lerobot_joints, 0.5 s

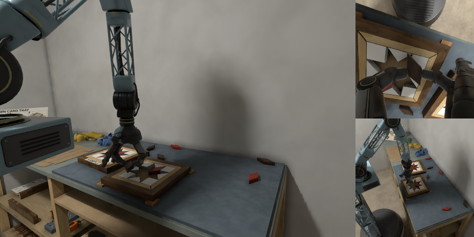R joints 15 39 9 135 -26 7 -75, 492 -41 87, 0 5 -100, -3 100 5, 28, tips 0 -28 158, 30 107 171, 0 24 160, -30 100 173. Torso joints 665. Base. Camera -181 -535 420, 92 36 -17, 36 -93 -4
{"j1.pos": 15.4, "j2.pos": 39.1, "j3.pos": 9.0, "j4.pos": 135.5, "j5.pos": -25.7, "j6.pos": 7.0, "j7.pos": -74.8, "grip.pos": 18, "thumb_x.pos": 0.0, "thumb_y.pos": -27.6, "thumb_z.pos": 158.1, "index_x.pos": 30.3, "index_y.pos": 106.6, "index_z.pos": 171.0, "middle_x.pos": 0.0, "middle_y.pos": 23.8, "middle_z.pos": 159.9, "ring_x.pos": -30.3, "ring_y.pos": 100.1, "ring_z.pos": 173.2, "t1.pos": 665.3, "forward.pos": 0.0, "left.pos": 0.0, "turn_left.pos": 0.0}

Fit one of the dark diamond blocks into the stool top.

{"j1.pos": 21.5, "j2.pos": 41.9, "j3.pos": 6.5, "j4.pos": 133.3, "j5.pos": -23.4, "j6.pos": 5.9, "j7.pos": -72.0, "grip.pos": 9, "thumb_x.pos": 0.0, "thumb_y.pos": -24.1, "thumb_z.pos": 156.8, "index_x.pos": 30.3, "index_y.pos": 106.5, "index_z.pos": 171.1, "middle_x.pos": 0.0, "middle_y.pos": 19.1, "middle_z.pos": 158.0, "ring_x.pos": -30.3, "ring_y.pos": 100.1, "ring_z.pos": 173.1, "t1.pos": 665.4, "forward.pos": 0.1, "left.pos": 0.0, "turn_left.pos": 0.0}
